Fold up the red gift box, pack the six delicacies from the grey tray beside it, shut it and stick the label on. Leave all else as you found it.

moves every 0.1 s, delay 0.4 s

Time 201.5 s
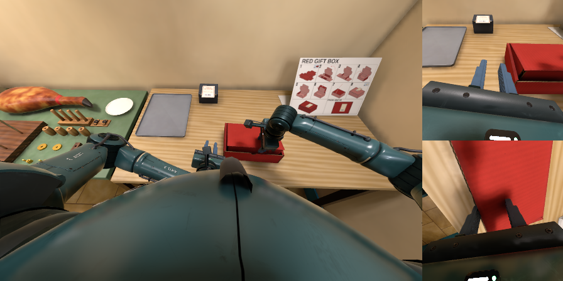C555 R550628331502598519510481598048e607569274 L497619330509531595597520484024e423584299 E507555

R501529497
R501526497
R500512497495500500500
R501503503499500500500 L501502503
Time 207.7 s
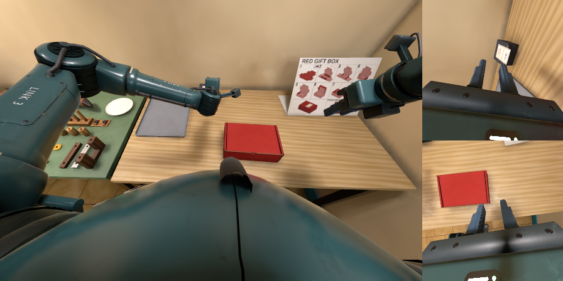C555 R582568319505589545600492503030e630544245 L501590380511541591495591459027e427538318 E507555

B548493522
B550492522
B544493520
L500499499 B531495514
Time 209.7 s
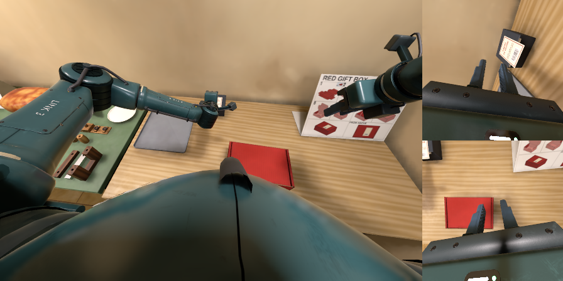C555 R582568319505589545600492503030e630544245 L499608382511536592496593464027e431550317 E507555

L500503501501500500500
hold
hold
L500500501
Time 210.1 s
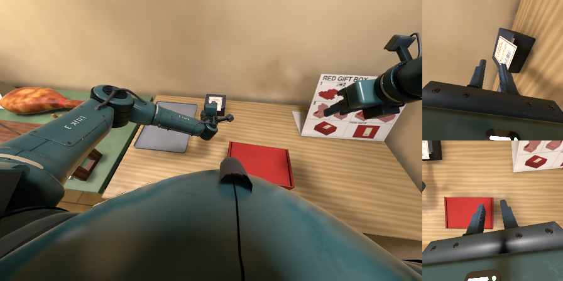C555 R582569319505589545600492503030e630544245 L500618386511526596497596474027e436559316 E507555

hold
L500505501501501499500
L500515502503501499500
L500522504504500500500
L501523505505500500500
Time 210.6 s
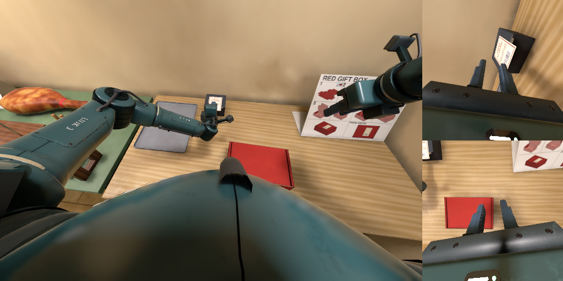C555 R582569319505589545600492503030e630544245 L500618386511526596497597474027e436560315 E507555

L500520508505500499500
L501516514
L502510517501500500500
L502505514
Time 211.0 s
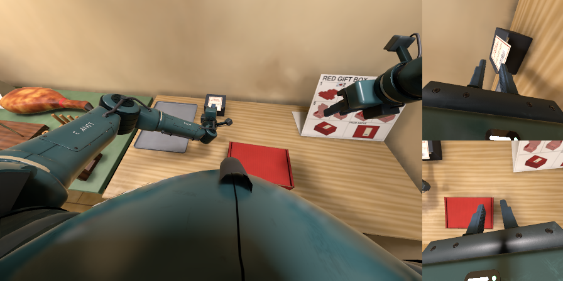C555 R582569319505589545600492503030e630544245 L500624388512522597497597478027e439565314 E507555

L501502509
L500500504
hold
hold
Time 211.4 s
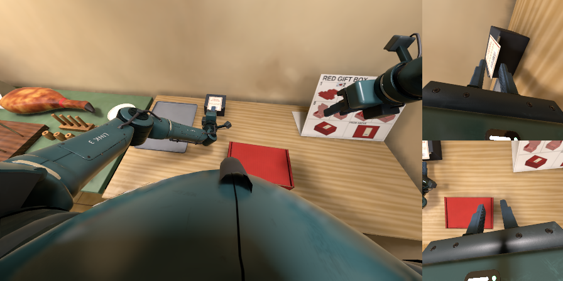C555 R582569319505589545600492503030e630544245 L500630393512517598498598483027e446572310 E507555

hold
L500500500500500500473
hold
hold
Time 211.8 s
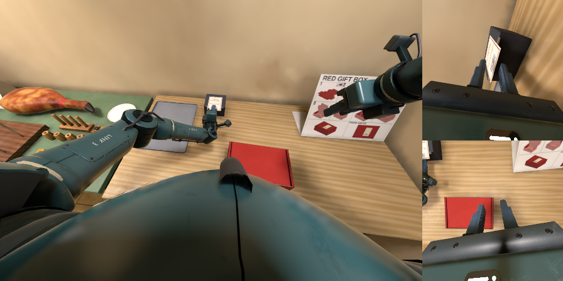C555 R582569319505589545600492503030e630544245 L500631396512517598498598483027e447572310 E507555

hold
hold
hold
L500500500
L500491497e493490506
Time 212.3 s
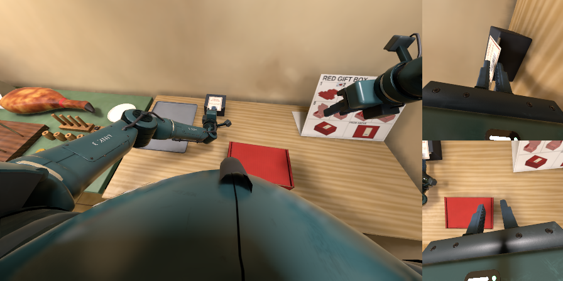C555 R582569319505589545600492503030e630544245 L500631396512517598498598483007e447572310 E507555

L499479495e486482510
L499473492e483479511
L499471493
L502467488499500500500
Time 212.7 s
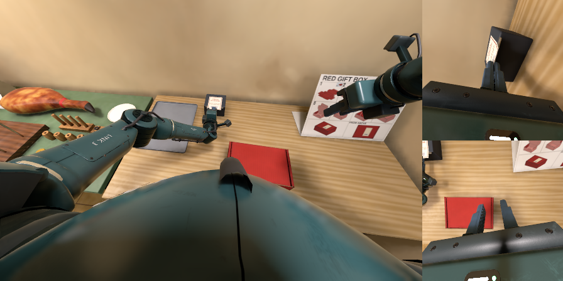C555 R582569319505589545600492503030e630544245 L500630396512517598498599483000e447572310 E507555

L505461481498501500500
L515466473498503500500e490475507
L526477469499506500500
L535490467499507500500
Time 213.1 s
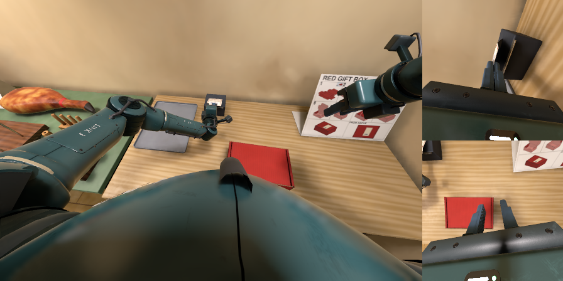C555 R582568319505589545600492503030e630544245 L500620393512518598498598482000e441564314 E507555

L539498467500507500500
L540502466500508500500
L540502467500508500500e522506498
L539502467501508500500e525504498
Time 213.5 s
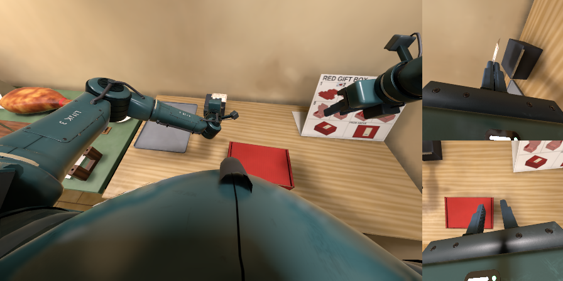C555 R582568319505589546600492503030e630544245 L506607382517521596497598480000e436554317 E507555

L540502466501508500500e526506496
L539502467500508500500e525506495
L538501468500508500500e525506494
L531502473500506500500e521505494
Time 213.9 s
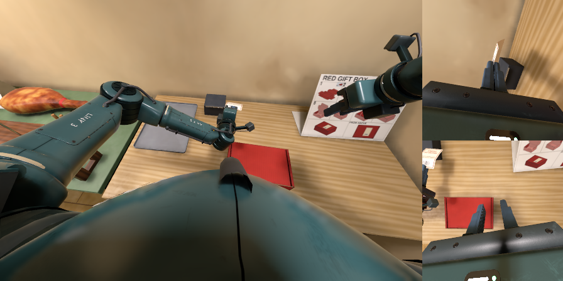C555 R582569319505589545600492503030e630544245 L523606367527521594494598480000e444557316 E507555

L522501481500504500500
L511500491
L503500497
hold
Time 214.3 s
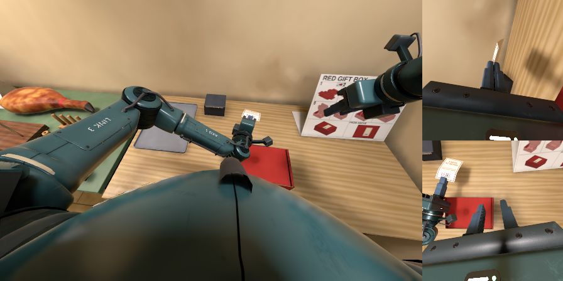C555 R582568319505589545600492503030e630544245 L540607353538520590492598481000e455559314 E507555

hold
hold
hold
B497498502
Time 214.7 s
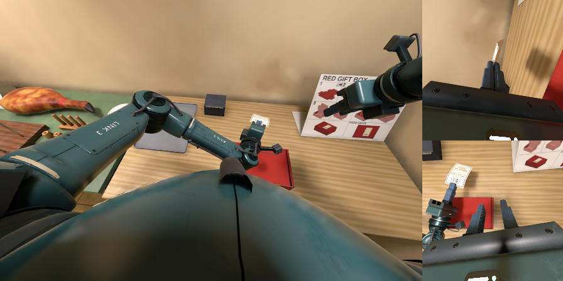C555 R582569319505589545600492503030e630544245 L546608348541520589491598482000e459561313 E507555

B489493508
B479486516
B469479523
B460473530
B454469535
